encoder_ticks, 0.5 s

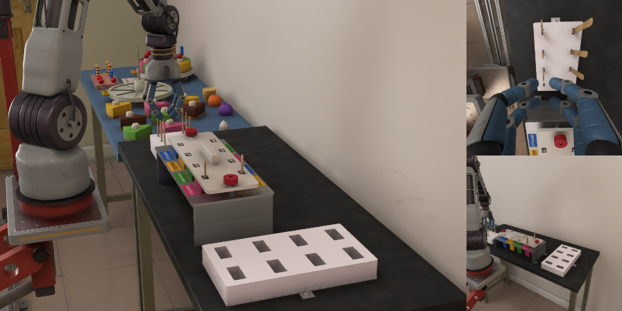R joints -42 15 122 0 43 43, 600 290 148, 0 0 -100, 100 0 0, 16, tips 18 -16 146, 18 16 147, -18 16 147, -18 -15 146. Torso joints 413. Camera 223 -1509 698, 28 89 -35, 95 -31 -1
1565,2216,3440,2044,2537,2537,16,18,-16,146,18,16,147,-18,16,147,-18,-15,146,413

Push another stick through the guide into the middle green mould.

1564,2231,3451,2046,2509,2536,5,18,-11,144,18,7,144,-18,7,144,-18,-6,143,413
